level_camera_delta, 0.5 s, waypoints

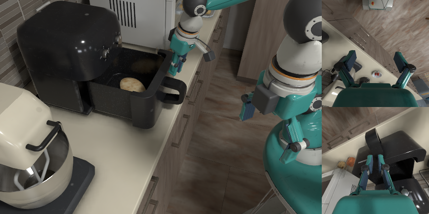R 53 545 736, -18 98 10, -65 -4 -76, 14. L 191 392 327, 0 100 0, 44 0 -90, 96. Camera 737, 1 70 72, 100 -1 0

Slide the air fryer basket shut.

R563558474509463507500 L500500500500500500500
